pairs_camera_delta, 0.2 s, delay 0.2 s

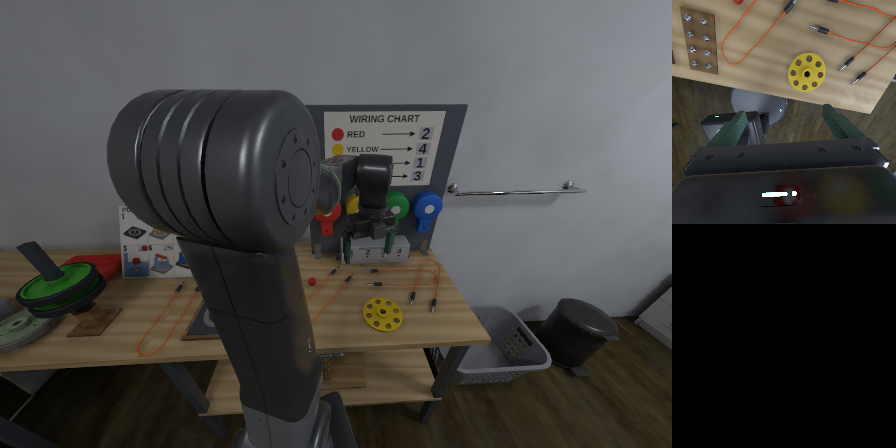R 86 79 601, 0 85 52, 94 -18 29, 110. Base. Camera 1484, 0 -85 -53

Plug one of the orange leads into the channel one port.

position x=-24 y=-16 z=+65 rotation rx=+9.0 ry=+14.3 rz=+10.7 grip=-40 | base forward=+0 left=+0 turn_left=+0.0
